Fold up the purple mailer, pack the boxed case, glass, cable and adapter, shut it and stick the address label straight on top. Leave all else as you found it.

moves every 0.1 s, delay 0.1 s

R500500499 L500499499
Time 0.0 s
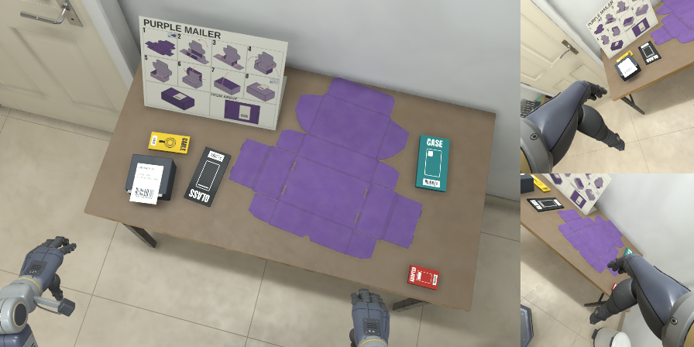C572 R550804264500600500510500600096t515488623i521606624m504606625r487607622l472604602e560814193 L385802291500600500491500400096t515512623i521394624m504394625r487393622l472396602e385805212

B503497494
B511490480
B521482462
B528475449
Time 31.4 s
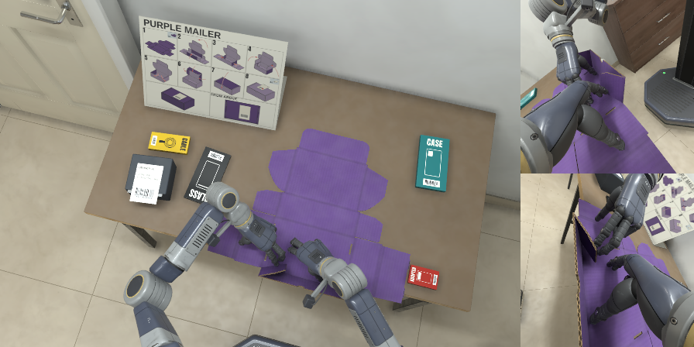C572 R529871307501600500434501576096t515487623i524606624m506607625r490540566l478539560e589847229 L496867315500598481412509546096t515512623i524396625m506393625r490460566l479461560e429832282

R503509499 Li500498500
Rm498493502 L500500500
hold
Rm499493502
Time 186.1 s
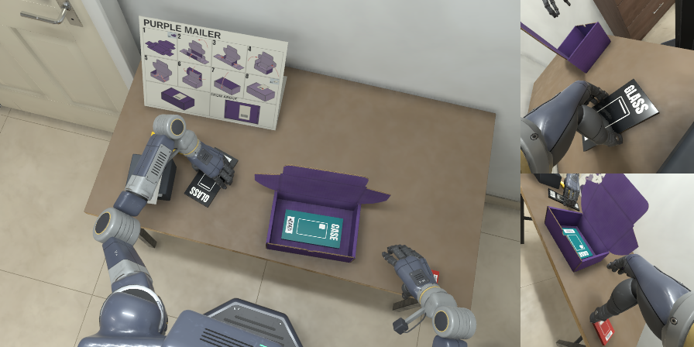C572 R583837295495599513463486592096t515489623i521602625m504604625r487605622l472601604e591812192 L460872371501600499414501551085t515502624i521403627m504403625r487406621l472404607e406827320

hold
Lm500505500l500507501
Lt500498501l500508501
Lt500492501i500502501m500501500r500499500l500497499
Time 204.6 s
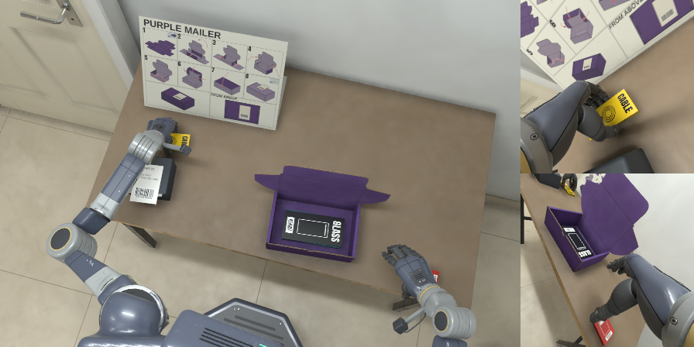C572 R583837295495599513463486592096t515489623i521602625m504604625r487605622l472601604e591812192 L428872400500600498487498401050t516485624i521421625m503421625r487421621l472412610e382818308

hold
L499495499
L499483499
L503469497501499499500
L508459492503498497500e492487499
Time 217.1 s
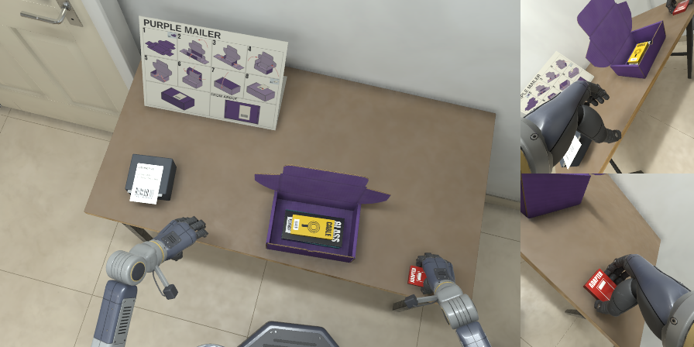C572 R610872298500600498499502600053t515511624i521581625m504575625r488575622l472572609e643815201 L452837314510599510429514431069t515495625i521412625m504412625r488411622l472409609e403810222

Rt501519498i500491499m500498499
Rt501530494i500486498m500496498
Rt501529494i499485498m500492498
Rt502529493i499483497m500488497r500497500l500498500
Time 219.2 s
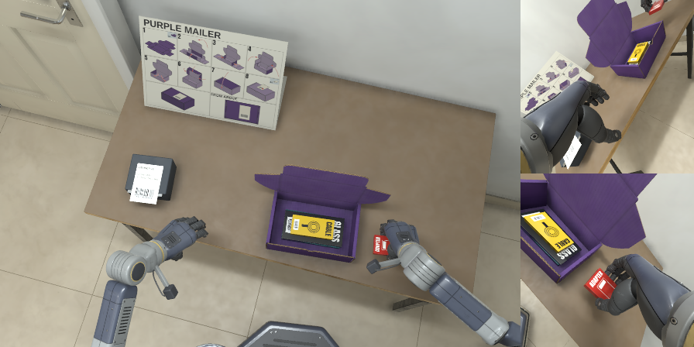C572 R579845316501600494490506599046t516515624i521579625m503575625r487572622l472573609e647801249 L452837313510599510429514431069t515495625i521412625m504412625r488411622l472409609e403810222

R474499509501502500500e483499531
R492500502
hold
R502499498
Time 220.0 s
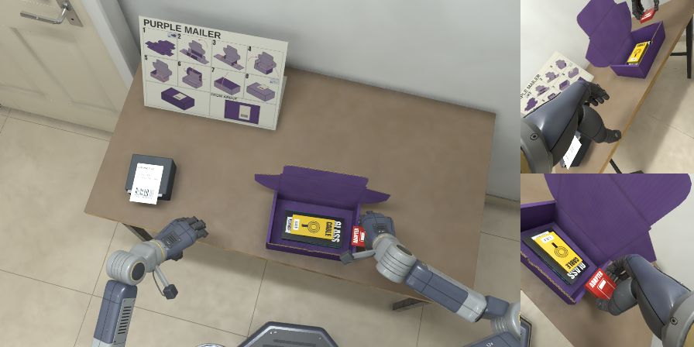C572 R567845320501600495493505600046t515515624i521579625m503575625r487572622l472573609e639801261 L452837313510599510429514431069t515495625i521412625m504412625r488411622l472409609e402810221

B466520481
B472516485
B485508492
hold
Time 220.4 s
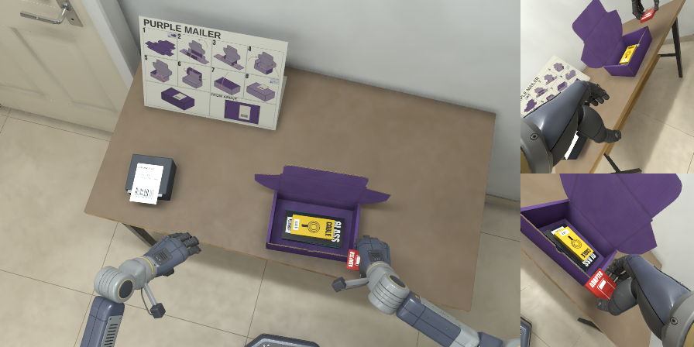C572 R562843303502600496498504600046t515515624i521579625m503575625r487572622l472573609e633801242 L447836302511599510425515435069t515495625i521412625m504412625r488411622l472409609e394810214

R505504505
hold
hold
hold
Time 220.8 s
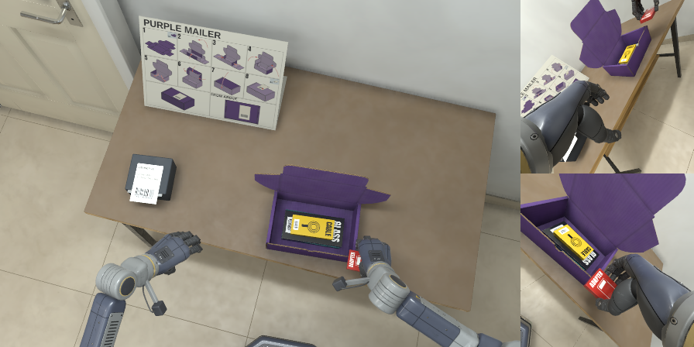C572 R564845304501600495498505600046t515515624i521579625m503575625r487572622l472573609e632801241 L449837304511599509425514436069t515495625i521412625m504412625r488411622l472409609e393810215

hold
hold
hold
hold
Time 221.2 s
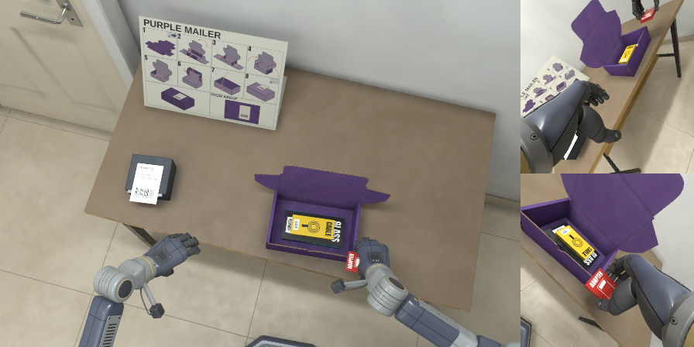C572 R563844303501600496498504600046t515515624i521579625m503575625r487572622l472573609e632801241 L448837303511599510425514436069t515495625i521412625m504412625r488411622l472409609e393810215

R485499514501499500500
R469498529501498501500
R462498535501497501500e472497541
R463498535502497500500e469496538
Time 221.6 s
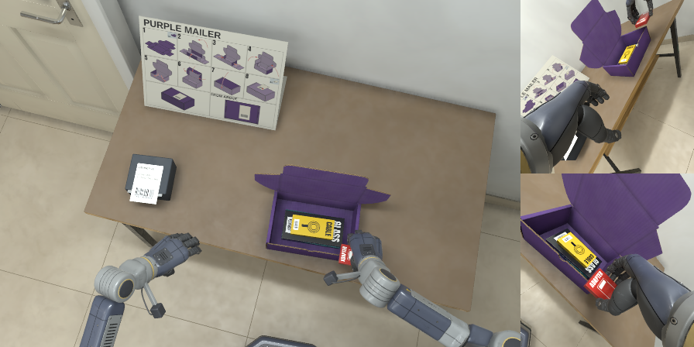C572 R556844310501600496497504600046t515515624i521579625m503575625r487572622l472573609e627801250 L448837303511599510425514436069t515495625i521412625m504412625r488411622l472409609e393810215

R463495534503498500500e467496535
R464495532503498501500e466496531
R470507527501498501500e471500523
R479522522500498500500
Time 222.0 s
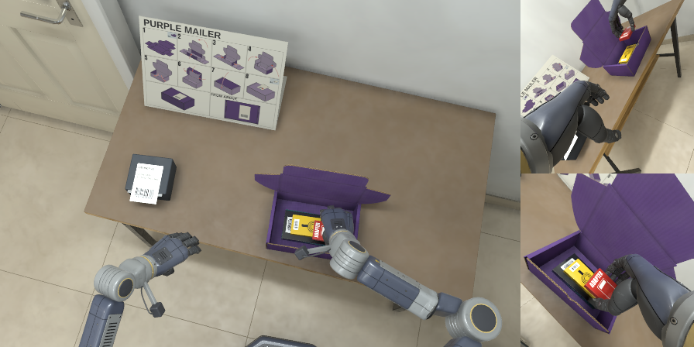C572 R539843326501600498493502600046t515515624i521579625m503575625r487572622l472573609e612799265 L448837303511599509425514436069t515495625i521412625m504412625r488411622l472409609e393810215

R489533512500498500500
R498536503
R502530499e499514496
R502521499
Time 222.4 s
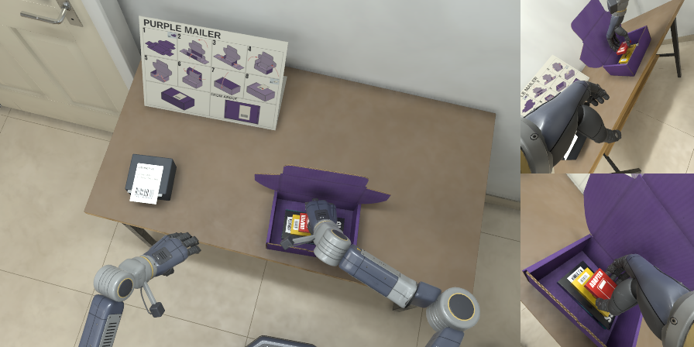C572 R533856332501600497490503599046t515515624i521579625m503575625r487572622l472573609e605805268 L448837303511599509425514436069t515495625i521412625m504412625r488411622l472409609e393810215

R501510499
hold
hold
hold
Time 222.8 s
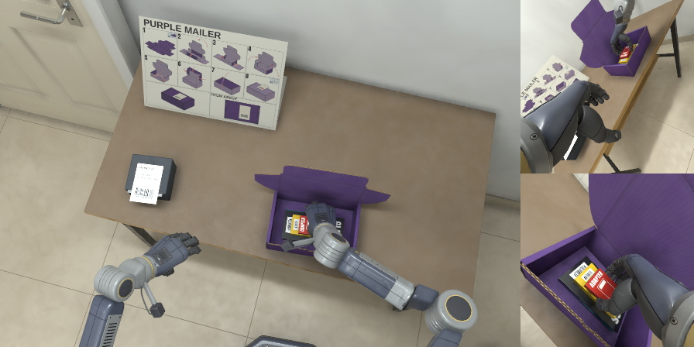C572 R533862332500600498490502600046t515515624i521579625m503575625r487572622l472573609e605807268 L448837303511599509425514436069t515495625i521412625m504412625r488411622l472409609e393810214

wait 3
R501499499
hold
hold
Rt501522495i499488498m501492498r500497499
Rt500508499i500496499m500497499r500499500
Rt500499500i500501500m500501500r500501500l500501500
Rt500498500i500502500m500502500r500503500l500503500
Rt500498500i500503500m500503500r500504500l500504500
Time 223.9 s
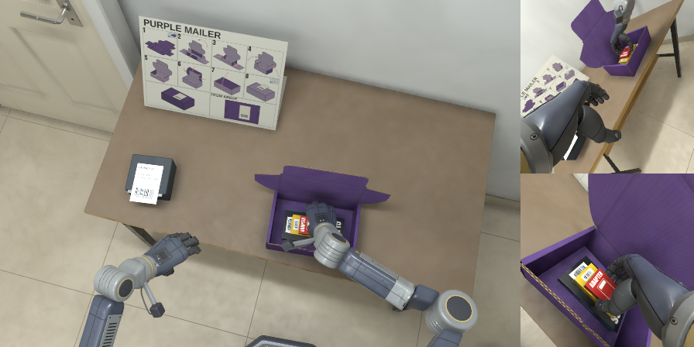C572 R533861332500600498490502600049t515513624i521579625m504576625r487572622l472573609e605807268 L448837303511599509425514436069t515495625i521412625m504412625r488411622l472409609e393810214

Rt500497500i500504500m500504500r500504500l500505500
Rt500489500i500512500m500512500r500515500l501513500
Rt500490500i500510500m500512500r500515500l501513499
Rt500494500i500505500
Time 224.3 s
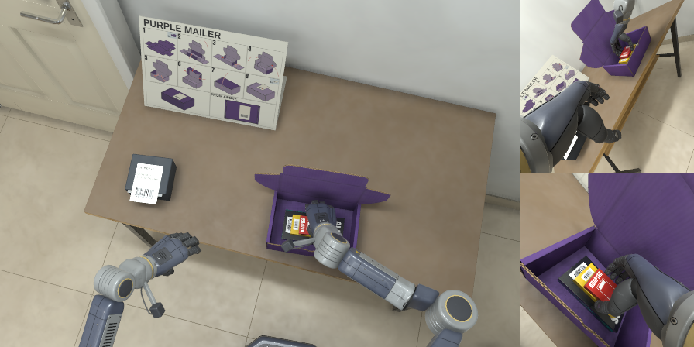C572 R533861332500600498490502600060t515509624i521585625m504582625r487579622l472581610e605807268 L448837303511599509425514436069t515495625i521412625m504412625r488411622l472409609e393810214

Rl500504498
hold
hold
R501477497
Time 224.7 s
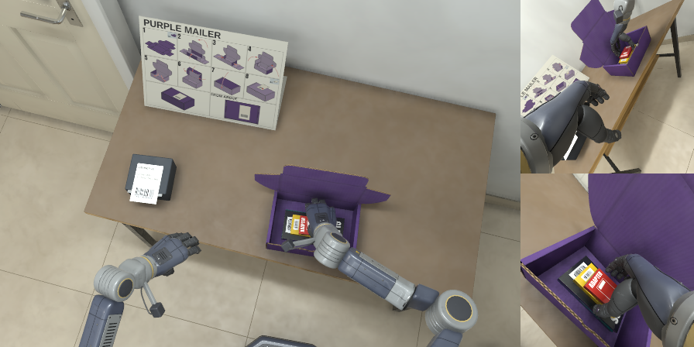C572 R533861332500600498490502600073t515503624i521591625m504590625r487591622l474588609e605807268 L448837303511599509425514436069t515495625i521412625m504412625r488411622l472409609e393810214

R500458495
R500469496e502484504
R500490498
hold
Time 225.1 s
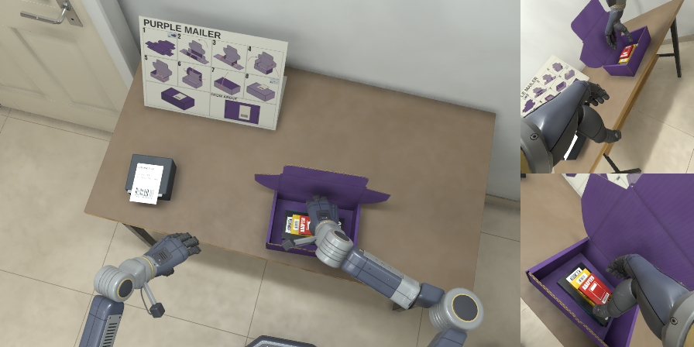C572 R533850331500600498490502600073t515503624i521591625m504590625r487591622l474588609e606802269 L448837303511599510425514436069t515495625i521412625m504412625r488411622l472409609e393810214

R501500499
R502499498500499500500t500496500i500504500m500504500r500504500l499507498 L504498500t500497500i500505500m500504500r500503500l500505501
R511498493500493501500t500488500i500512500m500512500r500513500l499509496 L518489507499496499500t500489500i500512500m500512500r500511500l500513501
R520497488500487501500t500486499i500512500m500515500r501512500l499514494 L533480515499493498500i500512500m500512500l500513500
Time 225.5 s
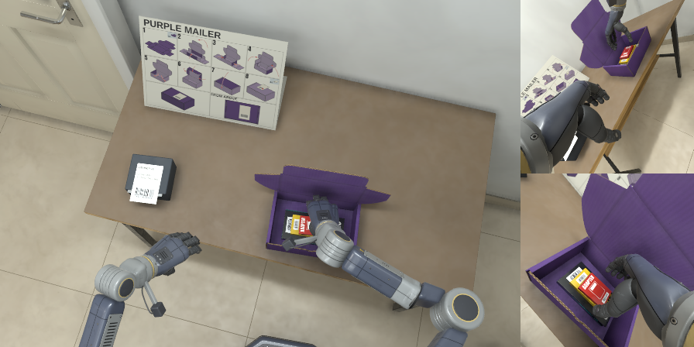C572 R534850330500600498488502599077t515501624i521593625m504593625r487593622l473591609e606802269 L449836304511599509426514435065t515494625i521414625m504414625r488412622l472412609e393810215

R525497486500484501500r501509499 L540477518499492497500t500490500i500512500m500512500r500511499l500510499e495478541
R525497486500483502500i500504499r500506499l499509495 L540476519498491497500t500490500i500505500m500505500r500511499l500504500
R524497486500483502500 L539476518498491497500t500490500i500505500m500505500r500505500l500505500
R523497486500482501500e523498475 L539476518499492497500t500500499i500502500m500502500r500505500
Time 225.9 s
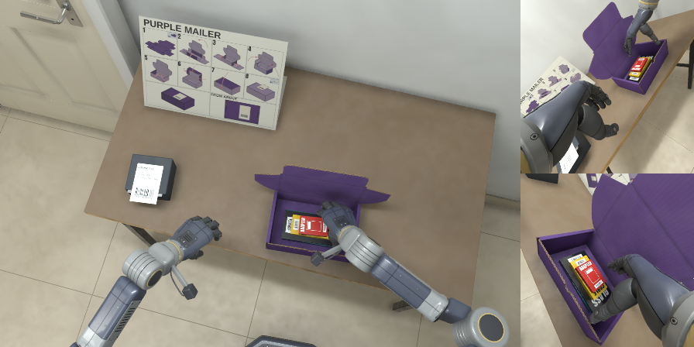C572 R544849325499600498464502593096t515489623i521604625m504606625r488606621l473602603e618803259 L466826313514599508435515425039t515481625i521427625m504427625r488427621l472425609e391800232

R523497488500481501500e519499477 L539476518499492497500t501492498i500508499m500506499
R522498490500482502500e514502480 L540476518499491497500t500497500i500501500m500501500
R519498492499484502500e510506483 L540477518499491497500t501486498i500505499m500503499
R517498493500485501500e506505488 L539477518499491496500t499501501i500499501m500500501
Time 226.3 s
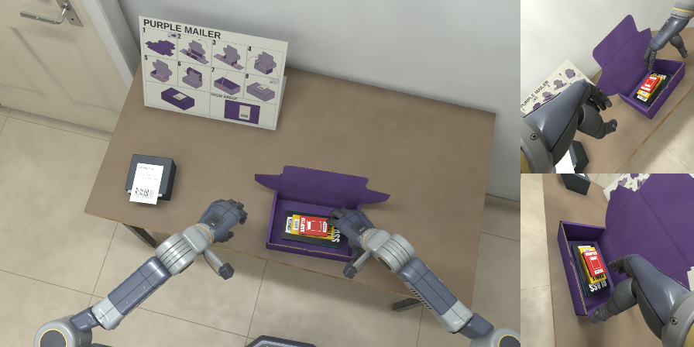C572 R554848320497600497440501580096t515488623i521606624m504606625r487607621l473601604e627803248 L484815322517598508446516417028t516474624i521432625m504431625r488430621l472428609e395789253

R515499494500486501500 L539477519499491496500
R515499494500486501500 L539476518498491497500
R516499494500485501500 L539476518498491497500i500499500e535475536
R516499494499484500500 L539476518499492497500e536484533
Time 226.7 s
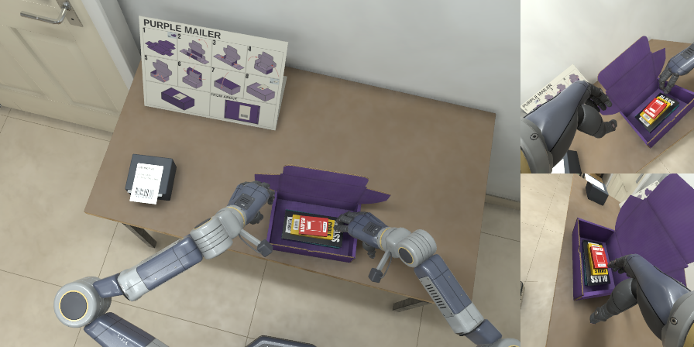C572 R561847318496600497424499564096t515488623i521606624m504606625r487607621l473601604e630806243 L502805331521597507458516410029t515475625i521431626m504431626r488430621l472428609e406778272

R516499495499484500500 L538477518499492497500e539493532
R516499495500484501500 L537479519499492497500e541491528
R516498495500484502500 L538484520499492497500m500500499
R515498495500484501500 L538489522499491497500
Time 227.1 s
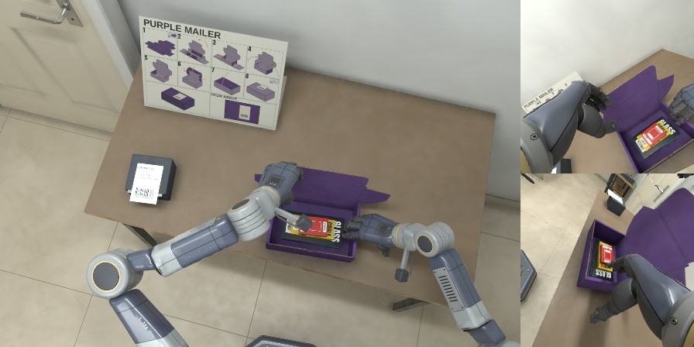C572 R568847316496600495410498544096t515488623i521606624m504606625r487607621l473601604e630807242 L519796340525597507471515406030t515475625i521431626m504431626r488430621l472428609e423771286

R514499495500484501500 L538495526499491497500
R514501495500485501500 L535502526499492497500
R511508496500488501500 L521503516
R506514497500493500500e497502504 L505501505
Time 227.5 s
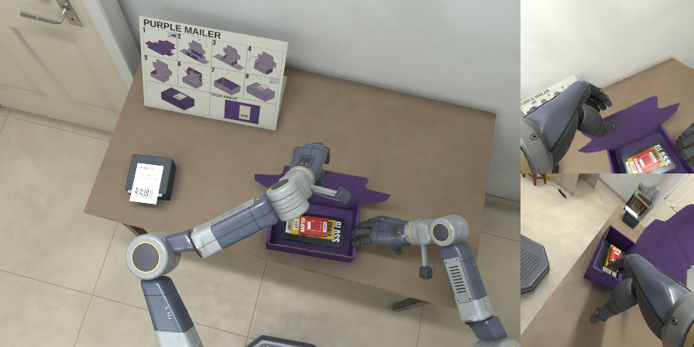C572 R575847314495600494402496522096t515488623i521606624m504606625r487607621l473601604e629808243 L535795351528596508483513402030t515475625i521431626m504431625r488430621l472428609e443769294

R501514498500497499500
R500512499500499499500
R499507499
R500505499
